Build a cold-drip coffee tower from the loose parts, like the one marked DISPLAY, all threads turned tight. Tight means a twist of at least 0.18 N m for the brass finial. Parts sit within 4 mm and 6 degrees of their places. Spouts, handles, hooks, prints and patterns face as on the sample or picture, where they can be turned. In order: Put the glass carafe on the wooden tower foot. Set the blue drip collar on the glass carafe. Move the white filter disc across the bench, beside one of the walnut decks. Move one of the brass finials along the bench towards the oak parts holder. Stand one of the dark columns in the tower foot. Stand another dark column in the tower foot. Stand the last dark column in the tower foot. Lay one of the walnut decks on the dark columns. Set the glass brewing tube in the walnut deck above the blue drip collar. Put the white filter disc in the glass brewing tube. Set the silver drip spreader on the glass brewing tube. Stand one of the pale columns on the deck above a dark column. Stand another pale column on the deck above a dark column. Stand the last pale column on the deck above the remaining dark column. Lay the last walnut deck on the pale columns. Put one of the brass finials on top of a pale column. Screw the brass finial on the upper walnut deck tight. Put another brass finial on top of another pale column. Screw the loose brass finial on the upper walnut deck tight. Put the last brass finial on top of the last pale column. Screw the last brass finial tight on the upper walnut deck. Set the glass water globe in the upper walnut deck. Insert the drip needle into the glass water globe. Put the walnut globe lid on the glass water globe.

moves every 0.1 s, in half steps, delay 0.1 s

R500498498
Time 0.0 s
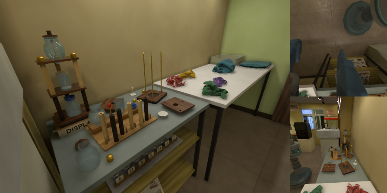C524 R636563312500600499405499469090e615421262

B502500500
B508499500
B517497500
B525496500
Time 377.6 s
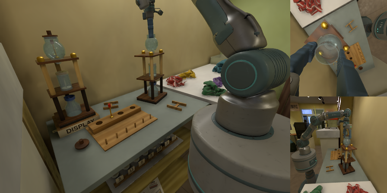C524 R509504488503600492495492400060e547453407

R501508498
R501508498
R501508498
R501508498
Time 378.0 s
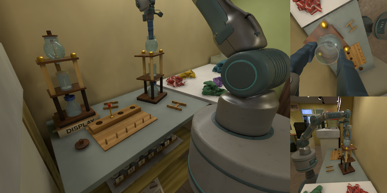C524 R508506488503600492495492400060e547453407

R503508497
R503506497
R501508498
R501506498
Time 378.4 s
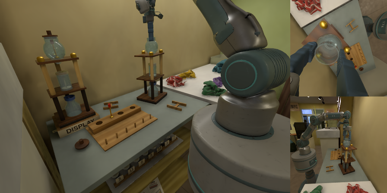C524 R509508488503600492496492400060e547452407

hold
hold
R501500498500500498510
hold
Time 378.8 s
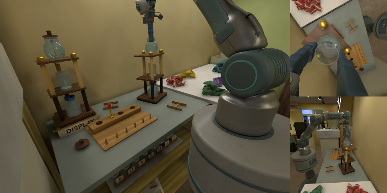C524 R509509488503600492495493400060e547452406

hold
hold
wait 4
R503486495
R502474493
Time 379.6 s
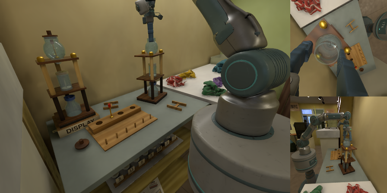C524 R508509488504600492495492400070e547452407

R501460496
R497454497
R486466485506494492500
R470484468511488485500
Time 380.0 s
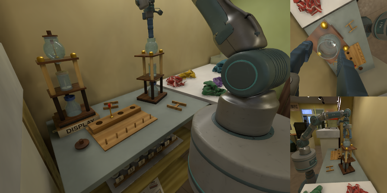C524 R508502487504600492495493400070e546453407

R447506445511486479500
R432526432507486478500
R424550424501484479500
R425566420498486482468
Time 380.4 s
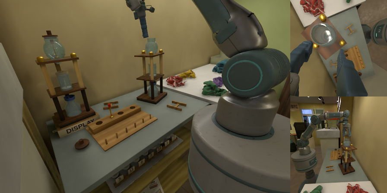C524 R498503478518598500504499400070e540450399

R430576418496486483500
R432578418496486484460
R435580419497488486500
R437580421497488488500
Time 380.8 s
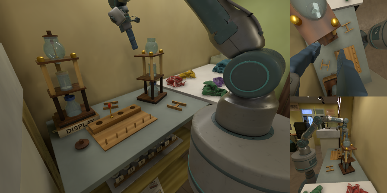C524 R484517463530595501514497401051e529451392

R439580420500486490500
R439582418500486492500
R439582418502486493500
R439582420502486493500
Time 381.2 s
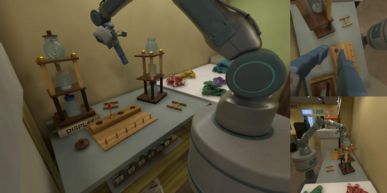C524 R468537444539592505524495403030e518455386

R441582418503484495500
R441584420505484497500
R445582421505484497500
R448580424505484497500
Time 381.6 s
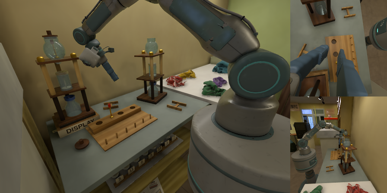C524 R455556427543589513535496406030e506462379

R458572436504486499500
R470560452502488500500
R485542471501492498500
R494528483501496496500
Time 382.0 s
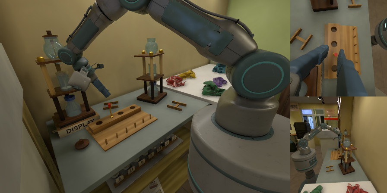C524 R446570414544588520544498410030e497470372

R498512492
hold
hold
hold
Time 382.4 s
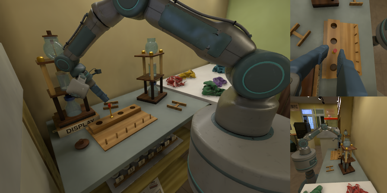C524 R444576411545586522546498411030e494473371

hold
hold
hold
R504496501
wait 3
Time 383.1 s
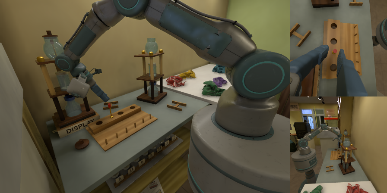C524 R444576411545587521546498411030e494473372

R511514503
R518530508
R523538511
R523538511
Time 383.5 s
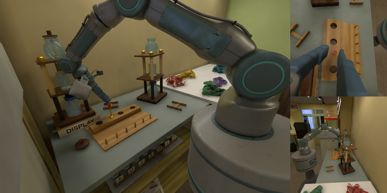C524 R446579412545587521546498411030e494474372

R520530507
R513518503500500500492
R505506503
R501500504
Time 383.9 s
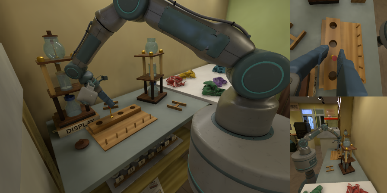C524 R449586414545586521546498411030e494475374

hold
R502496501
R502496500500500502484
hold
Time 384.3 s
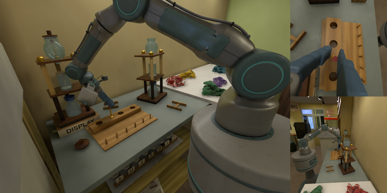C524 R449586415546586521546498411022e494475375

hold
hold
hold
hold
R504476499
